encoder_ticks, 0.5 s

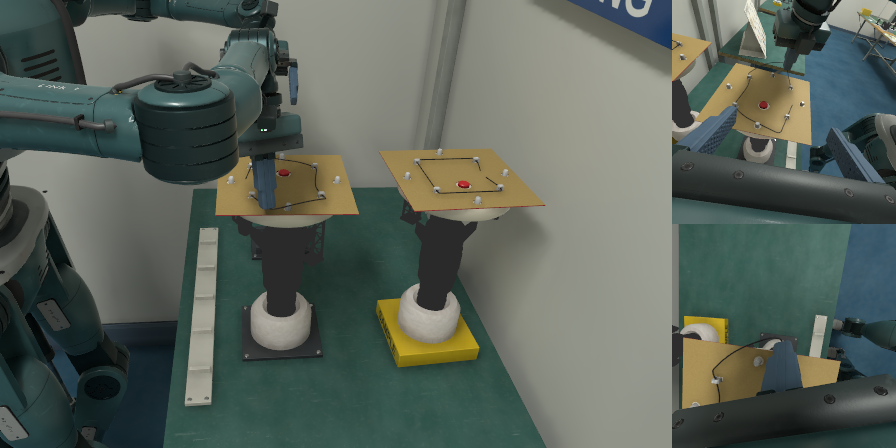R joints 95 27 -94 108 -94 100 151, 420 -109 1067, 9 -25 -96, -94 -34 0, 0. L joints 64 67 -66 109 137 -57 114, 419 146 1131, -1 -90 -44, -100 0 1, 110. Torso joints 485. Base. Camera 379 -857 1505, 16 83 -54, 99 -15 7
3126,2352,978,3277,979,3190,3765,0,2775,2815,1302,3289,3607,1396,3340,110,485,0,0,2048

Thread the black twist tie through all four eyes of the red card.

3111,2317,987,3265,996,3186,3849,0,2775,2814,1302,3289,3607,1396,3339,110,485,0,0,2048
